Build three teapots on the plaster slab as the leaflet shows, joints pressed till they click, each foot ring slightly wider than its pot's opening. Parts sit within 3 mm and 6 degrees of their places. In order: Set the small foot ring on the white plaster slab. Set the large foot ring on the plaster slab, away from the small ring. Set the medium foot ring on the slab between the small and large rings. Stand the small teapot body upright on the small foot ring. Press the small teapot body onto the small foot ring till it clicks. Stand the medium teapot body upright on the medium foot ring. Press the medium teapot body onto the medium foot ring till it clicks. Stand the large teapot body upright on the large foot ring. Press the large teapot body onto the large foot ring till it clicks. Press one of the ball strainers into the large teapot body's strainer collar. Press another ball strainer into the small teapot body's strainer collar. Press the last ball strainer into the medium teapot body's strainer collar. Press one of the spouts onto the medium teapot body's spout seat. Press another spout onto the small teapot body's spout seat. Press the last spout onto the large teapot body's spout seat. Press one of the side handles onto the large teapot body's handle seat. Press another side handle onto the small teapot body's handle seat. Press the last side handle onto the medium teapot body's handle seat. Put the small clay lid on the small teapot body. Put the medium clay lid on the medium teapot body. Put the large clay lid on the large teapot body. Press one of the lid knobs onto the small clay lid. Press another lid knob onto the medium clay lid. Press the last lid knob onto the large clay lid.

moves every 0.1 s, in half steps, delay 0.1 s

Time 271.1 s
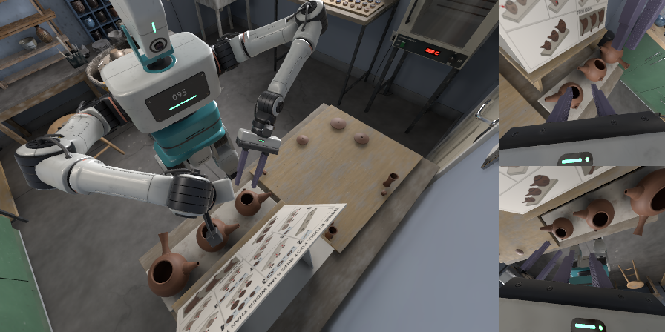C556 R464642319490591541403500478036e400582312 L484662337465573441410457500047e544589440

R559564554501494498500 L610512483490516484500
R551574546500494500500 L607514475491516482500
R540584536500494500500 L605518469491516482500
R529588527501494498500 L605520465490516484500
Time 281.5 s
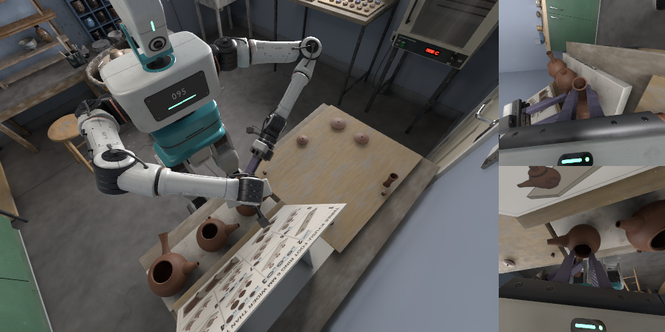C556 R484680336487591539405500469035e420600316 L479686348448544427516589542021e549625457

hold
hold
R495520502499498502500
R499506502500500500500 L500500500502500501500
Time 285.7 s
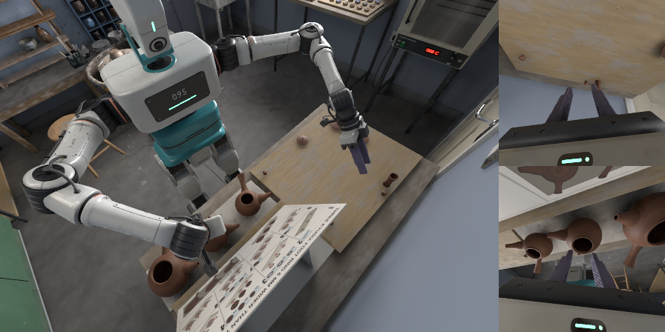C556 R453671308486591540405500469045e393594305 L595678358544579458550518585047e549614459

L583528492511490472500
L554530497507492479500
L526518497
hold
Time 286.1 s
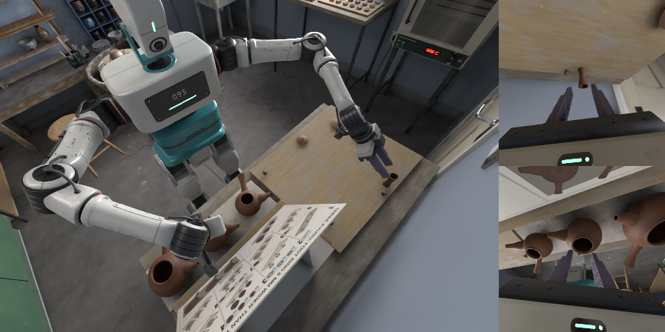C556 R453671308486591540405500469045e393594305 L613684357562572468545501589047e550617448

hold
hold
hold
hold
L510524498501500498500
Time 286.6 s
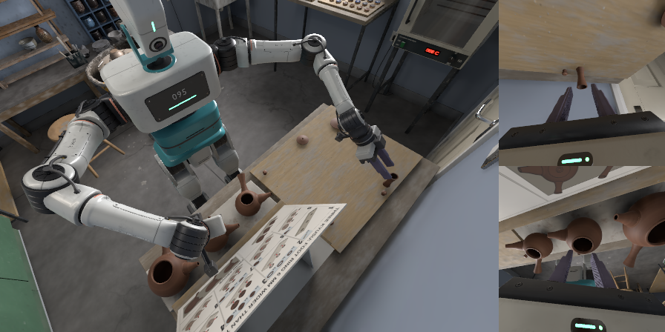C556 R453671308487591540405500469045e393594305 L614684356563571468545500590047e549617447

L519546493e498514475
L520554490e497516468
L518546489
L514540493
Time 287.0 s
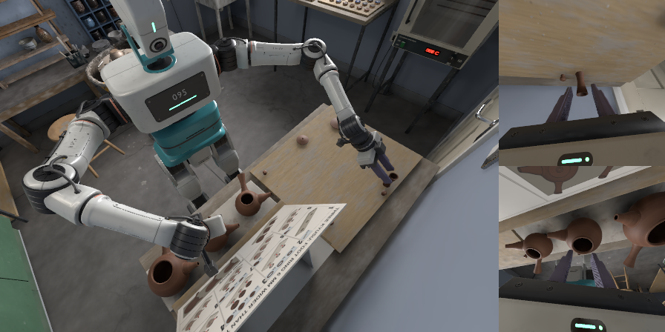C556 R453671308486591540405500469045e393594305 L618692355563571469545500590047e549620443

L513534495
L509526495
L506516496
L501508498
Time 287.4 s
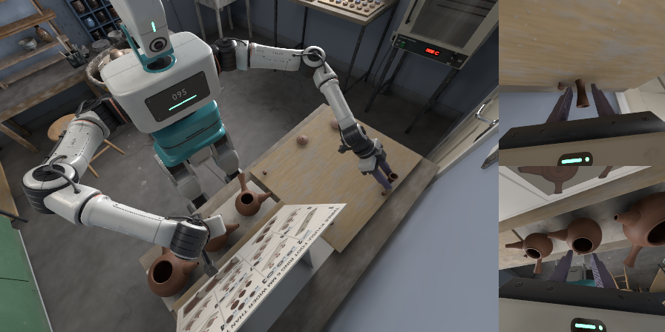C556 R453671308486591540405500469045e393594305 L620700354563571469544500590047e548624438

L500502500
hold
L502500501500500500460
L502500501500500500460
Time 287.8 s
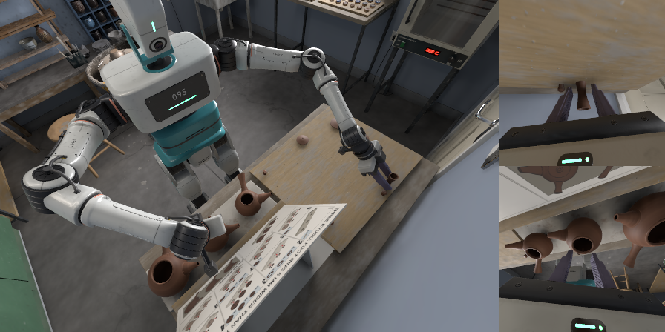C556 R453671308487591540405500469045e393594305 L621701354563571469545500590047e548624438

L500500500500500500460
hold
hold
L500500500500500500475
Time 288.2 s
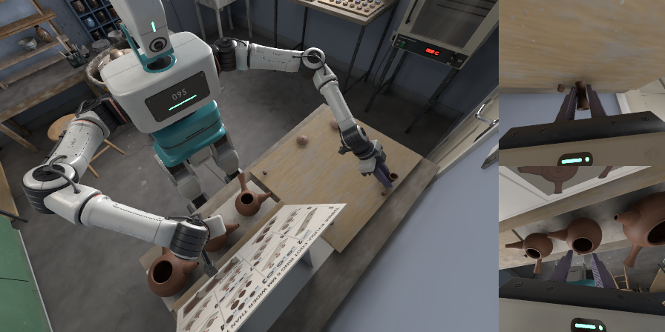C556 R453671308487591540405500469045e393594305 L621701354563571469545500590021e548624438

L500498500
L500492500
L500486500
L500478500
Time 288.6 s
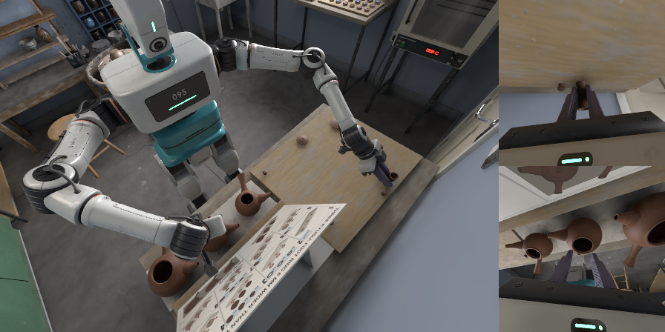C556 R453671308486591540405500469045e393594305 L621700354563571469545500590021e548624438

L500474500
L500482500
hold
hold
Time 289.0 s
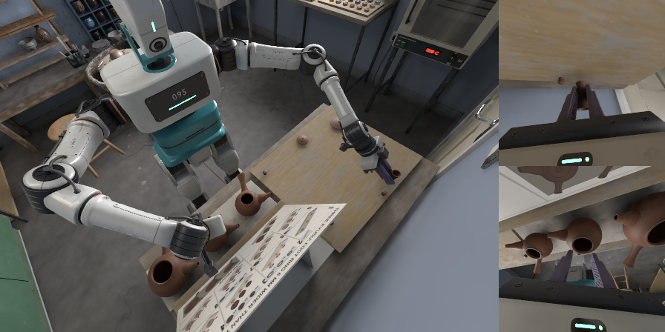C556 R453671308487591540405500469045e393594305 L621696354563571469545500589021e549622439

hold
L485476500496492505500
L463452498490482511500
L435444498486474516500
L412452494483472517500
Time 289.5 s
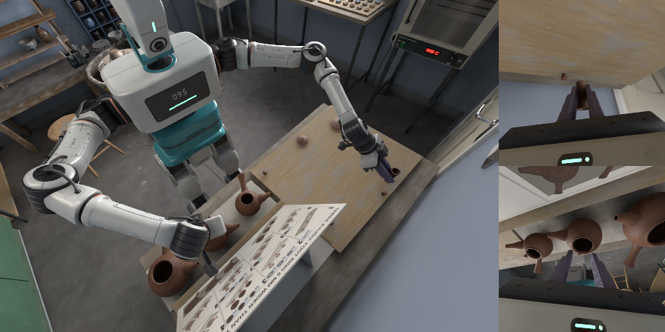C556 R453671308486591540405500469045e393594305 L617691353563572470539505592021e549620441

L401460494483470517500
L395466493485470517500
L393472492485470517500
L391478491483470517500
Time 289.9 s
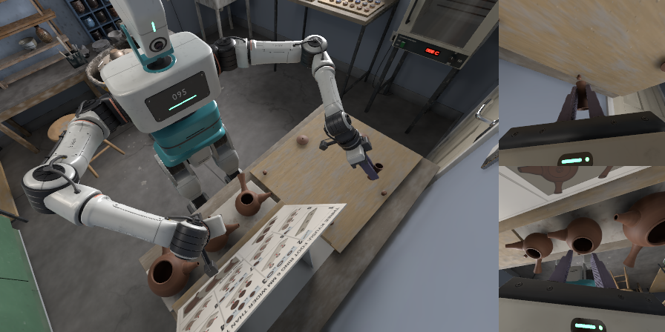C556 R453671308486591540405500469045e393594305 L596681352560576474516520597021e549616443

L391482491483470517500e496488476
L390484490484470519500
L391484489484470519500
L389488488483470517500
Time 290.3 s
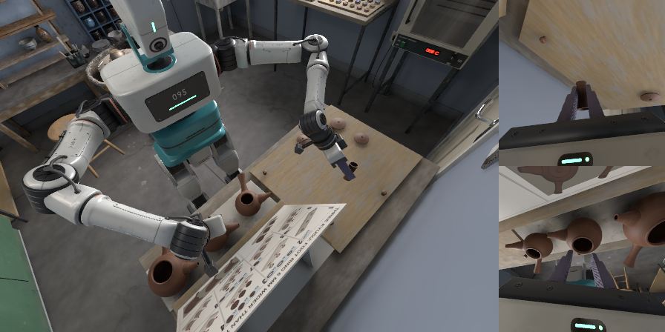C556 R453671308486591540405500469045e393594305 L573677350556580477491533594021e549614439

L388490490483470517500
L389490488483470517500
L389492488484470519500
L391492489484470519500
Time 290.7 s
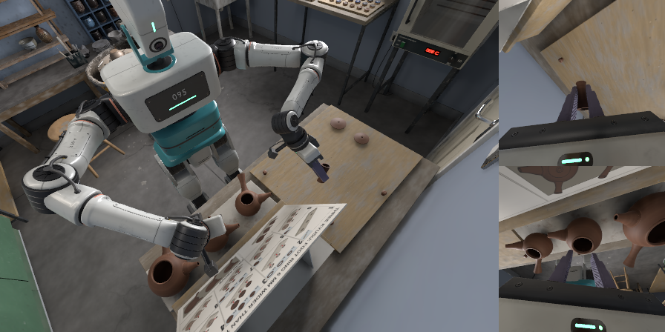C556 R453671308486591540405500469045e393594305 L552674348551583479469541586021e547614430

L391494489483470517500
L390496486483470517500
L390496484483470517500e471502435
Re500500500 L390496484483470517500e467482438
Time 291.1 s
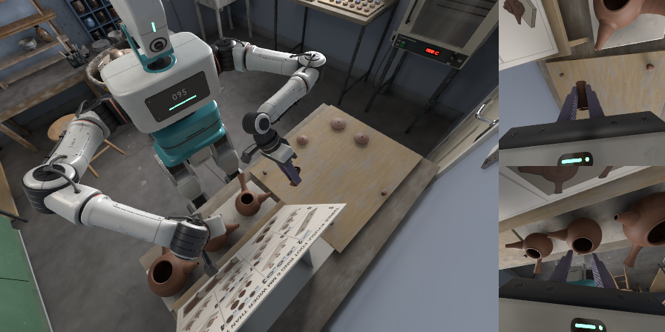C556 R453671308486591540405500469045e393594305 L525672345544587479443545568021e543616417

L390498484483470517500e463466438
R500502500 L390500484483470518500e456476438
R500512500501498498500 L390502484483470518500e453478440
R502522501 L391504482483470518500e445482439
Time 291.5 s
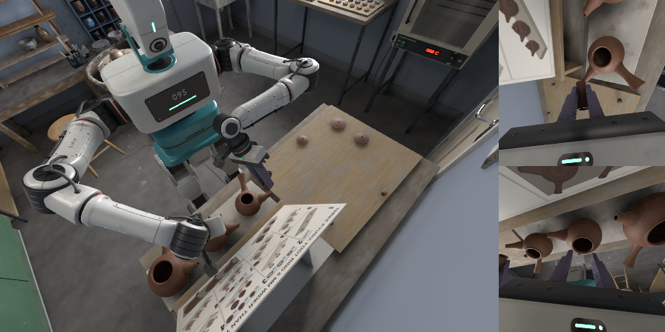C556 R453671308486591540405500469045e393594305 L501672341538589477424545547021e534611403

R500522500 L390506480483470517500e440496439
R500516500 L391506478483470518500
R500514500 L391512478483470518500
R500512500 L395516475483470518500
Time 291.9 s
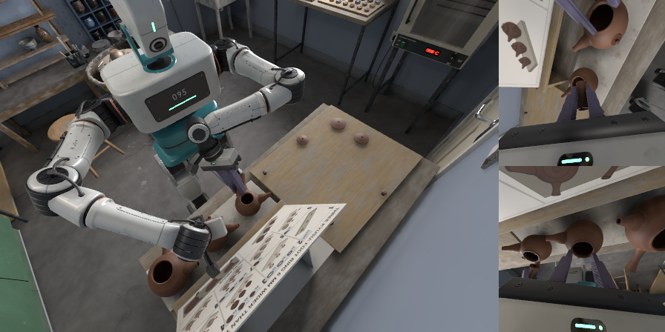C556 R453676308487591540405500468045e393596305 L477673337533591474411539523021e521610389

R500514500 L398524468483470517500
R500518500 L407532463483472517500
L436538466485478513500
L468538470489484510500
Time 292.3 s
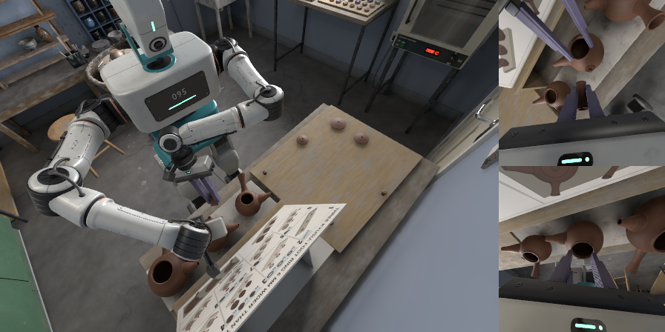C556 R454676308487591540405501468045e393597304 L454678331528591469404529498021e505616379

L489524482
L499508493498498504500
L501500498
L501500498500500500500
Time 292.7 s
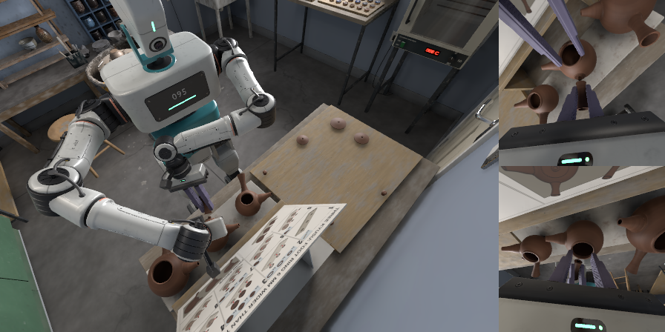C556 R454676308487591540405501468045e393597304 L450683327526591467403524489021e502620378

hold
R498518499 L504500497
R496524500 L506502492498502499500
R495532502498500504500 L508506488496502500500
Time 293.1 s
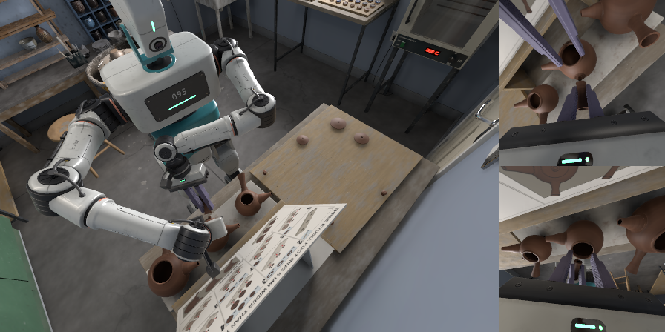C556 R454676308487591540405501468045e393597304 L450683327526591467404524489021e502620378

R493536501 L506508487
R492540503 L504506486
R492542503 L502506490
L503506495
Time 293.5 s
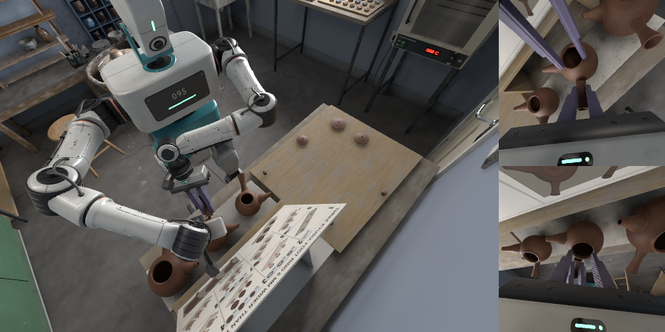C556 R454676308488591540405502468044e393597304 L451684324526590464403524489021e502620378

L503502495
L502498492
L502500490
L503506488
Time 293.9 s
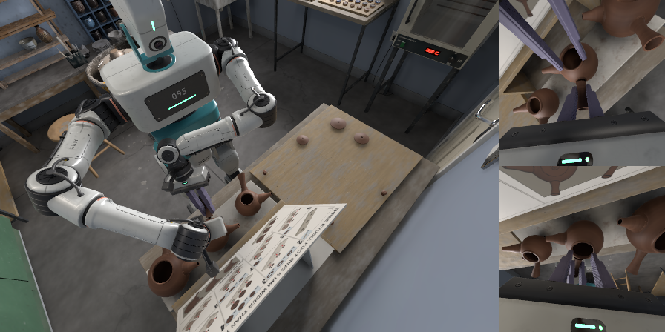C556 R454676308488591540405502468044e393597304 L451684324526590464403524489021e502620378

L505506489
hold
hold
R491542505501500507500 L507508485
R489542508 L509512480498498499500
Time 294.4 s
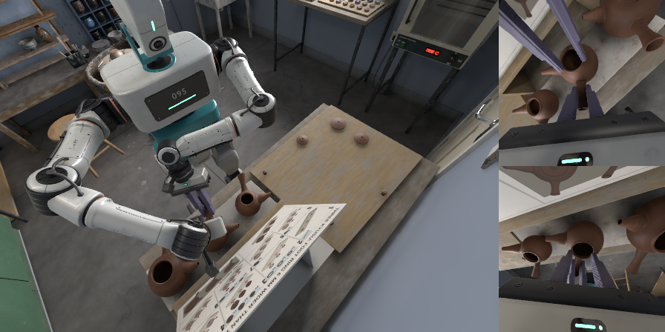C556 R454676308488591540405502468044e393597304 L451685323526590465403524489021e502620378

R490542511 L514518474
R490544511 L516520470
L517522468496500500500
R490544513506496507500
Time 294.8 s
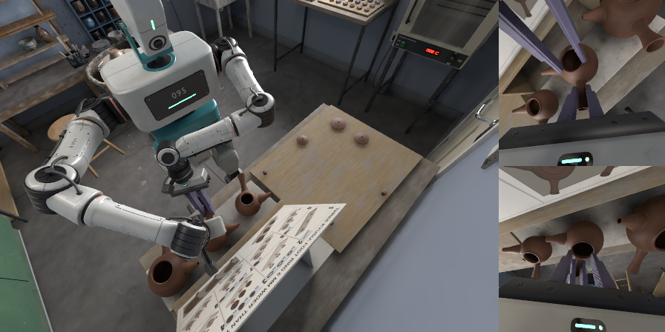C556 R454676308489592538405502469044e392597304 L451685323526590465403524489021e501621378

hold
hold
R489542508 L514516475498500499500
R491542505 L509510485
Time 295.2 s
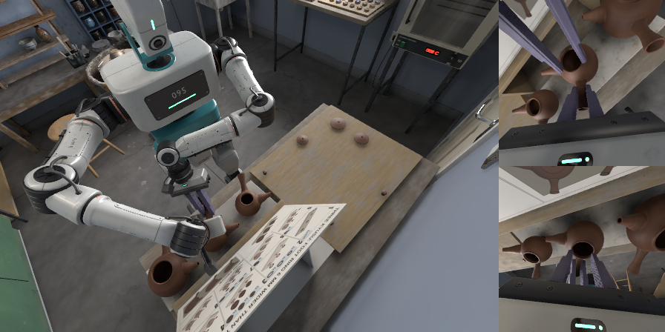C556 R454676309490592538405502469044e392597304 L451685323526590465404524489021e501621377

R490542502 L507506490498500499500
L504502495
R491542500 L503500499500500500500
R491542500499500506500 L500498500
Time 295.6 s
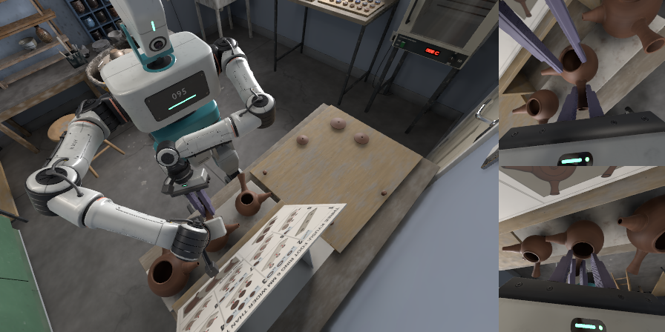C556 R454676308489591540405502468044e393597304 L451685323526590466404524489021e501620377

hold
hold
R496524500 L501500498
R499508497500498504500
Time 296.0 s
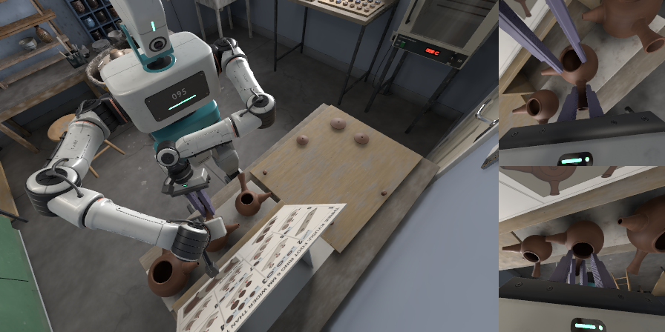C556 R454676308489591540405502468044e393597304 L451685323526590466403524489021e501620377

R499506497
R501506498499498502500 L501500498500498500500
hold
hold
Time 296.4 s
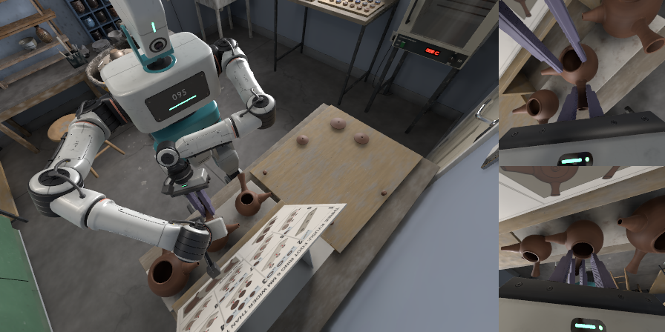C556 R454676308487590541405501467045e394597305 L451685323526590466404524489021e501620377

hold
L501500498500500500520
hold
hold
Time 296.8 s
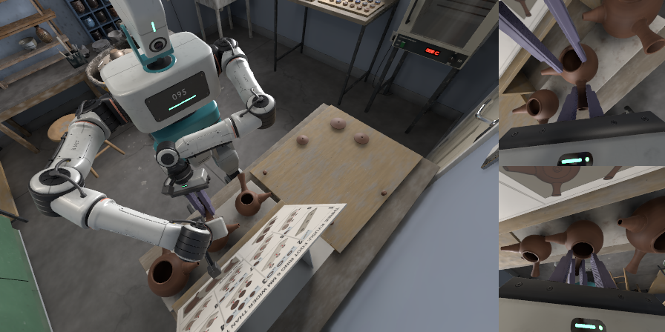C556 R454676308486590540406500467045e394597305 L451685323526591467403523489022e501620377

L501502498
R498504499 L499500502
R500494500 L495490511
R500480500 L490478522
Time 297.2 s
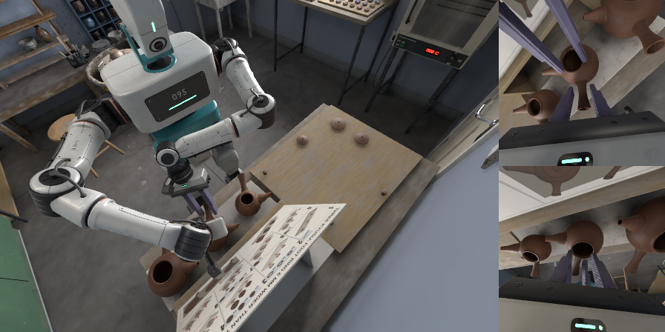C556 R453676308486590540406500467045e394597305 L451684323526591466403524489041e501620377

R502468501 L487466533
R496462498e500492500 L489456541500498500529e504464502
R478452485e479474503 L516444541499488502500e518434508
R455444473 L548438534498478504500e536416523
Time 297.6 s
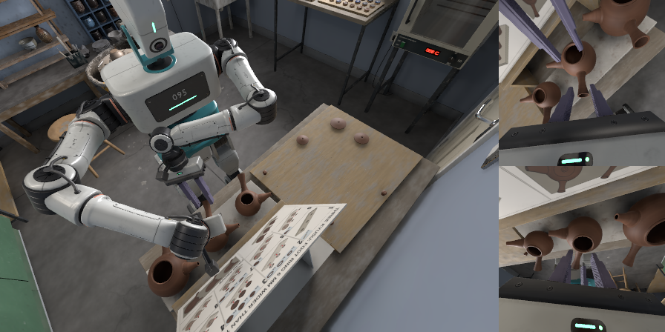C556 R453669308486590540406500467045e393595305 L449676330526590466404523487041e502615377

R438454462 L575448528498468504500e555434534
R425476456 L594468526499462506500e563468540
R419492451 L604482524499462506500
R415502450 L605492527498462504500e568480554
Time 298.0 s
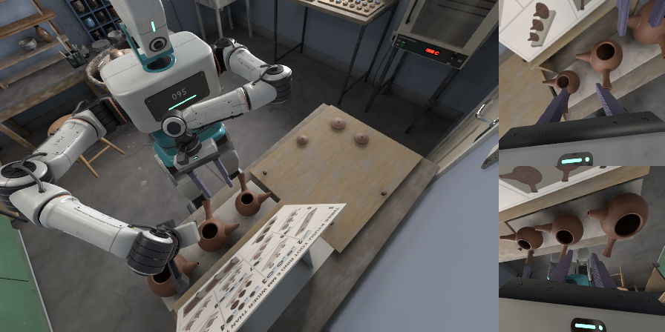C556 R439660299487591540406501467045e382590305 L466666337530591471409519464070e513602384

R417504450 L601496534498460504500e562472557
R421508452 L598500541497460505500e560486561
R435508461 L595504547497462505500
R454506472 L594510553498462504500
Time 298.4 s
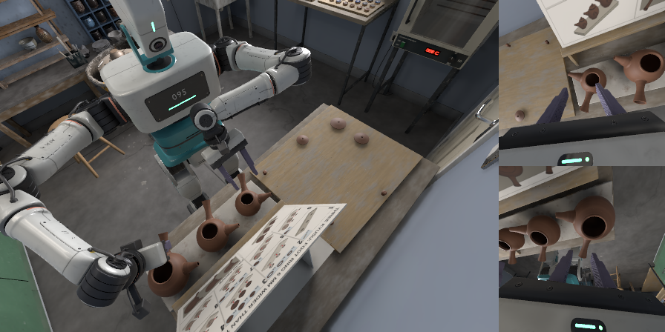C556 R421662288487590540406501467045e370592304 L488665345533592479423514438070e527599397

R476504485 L589512559498462504500
L582512565497462505500
L580514570497462505500
R502500501500500500500 L576516573498462504500
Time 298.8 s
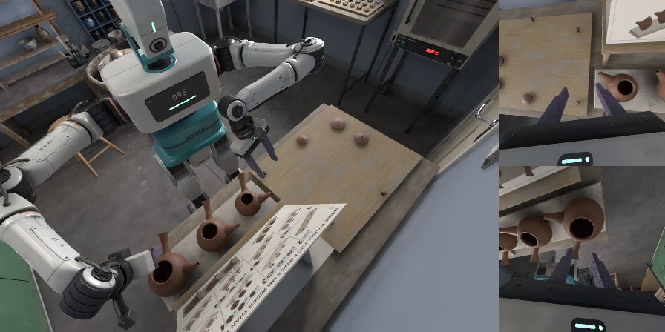C556 R417662285486590540406500467045e367593304 L507667358535593486443509418070e540602414

L570520577498462504500
L567520580498462504500e528510592
L565522583497460505500
L560522585496460505500
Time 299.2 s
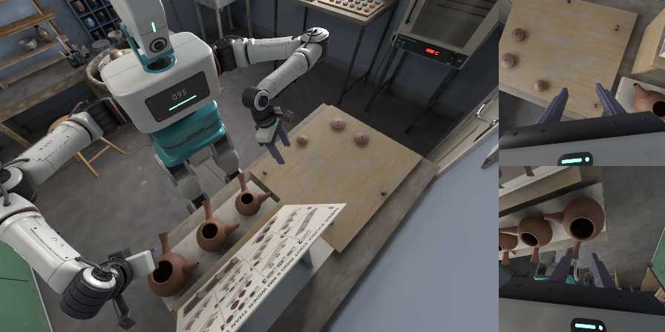C556 R417662285486590540406501467045e367593304 L522672375534594494468505405070e547605434

L557528586498462504500
L552530586498462504500
L550532587497462505500
L549536585497462505500
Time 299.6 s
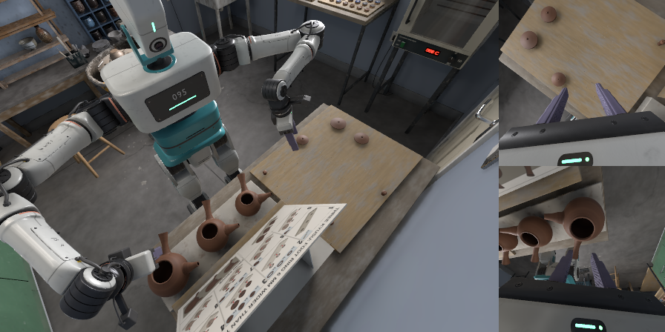C556 R417662285486590540406501467045e367593304 L534678395531595501497502400070e549610457

L545546583497462505500
R500500500 L541552577498464504500
L530552554498470504500
L517544530499478502500
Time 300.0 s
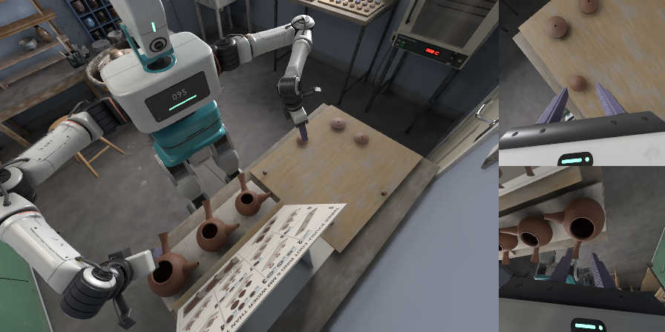C556 R417662286486590540406501467045e367593304 L544688412526596507525500403070e544615479

L506526511
L501508503500498500500
hold
hold
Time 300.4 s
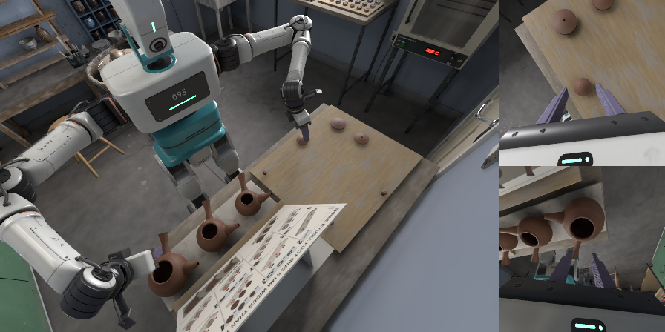C556 R417662285486590540406501467045e367593304 L545693414524597508532500405070e542617482

L501500498
hold
L503510499
L505528498
L507538499
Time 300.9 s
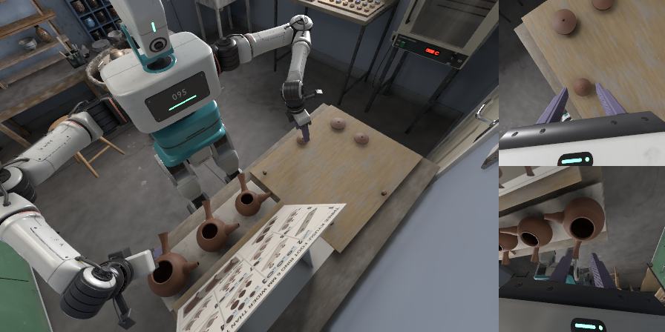C556 R417662285486590540406501467045e367593304 L545694414524597508531500405070e542617482

L504538500
L504532502
L502524501
L502514501
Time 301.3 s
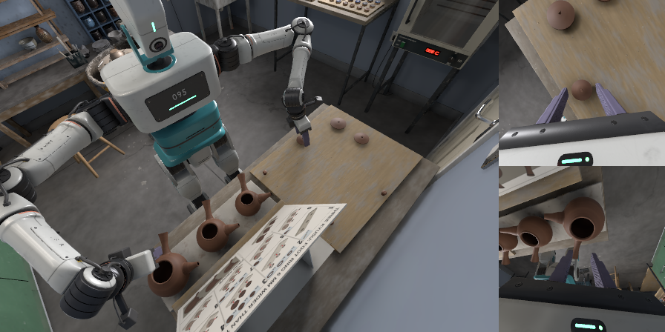C556 R417662285486590540406501467045e367593304 L546701414524597508532500405070e543618480

hold
hold
L501500498498498499460
L501500498500500500460
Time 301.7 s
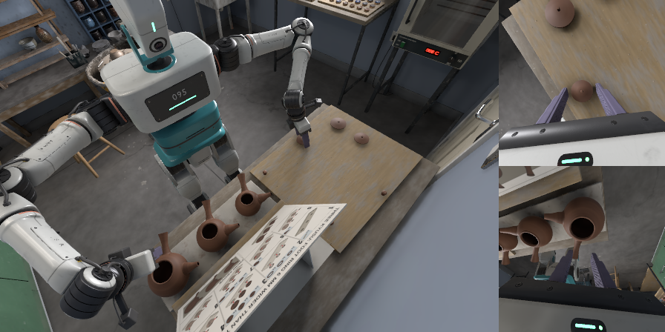C556 R417662285486590540406501467045e367593304 L547703414524597508531500405070e543619480

L500500500500500500460
hold
L500500500500500500460
L500500500500500500490
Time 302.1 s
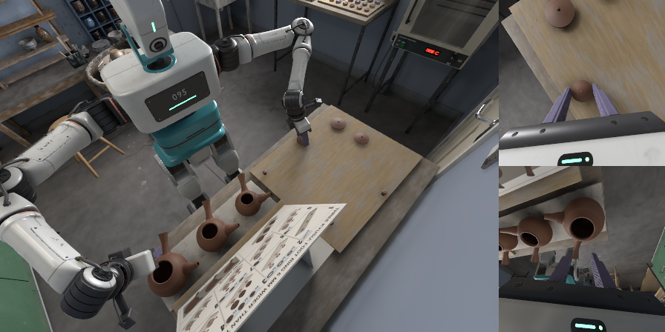C556 R417662285486590540406501467045e367593304 L547703414525597508532500405053e543619480

L500500500500500500490
L500500500500500500490
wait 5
L500492500
L499484502
L499478502
L495470496
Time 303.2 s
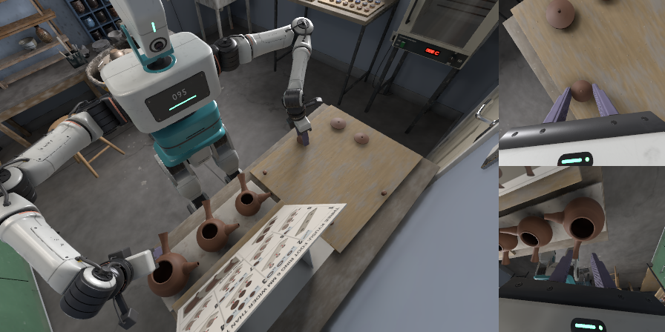C556 R417662285486590540406501467045e367593304 L547702414525597508532500405053e543618481

L480454473500506500500
L462442449500514500500
L451448435502522501500e527484429
L443458427502524501500e524484412
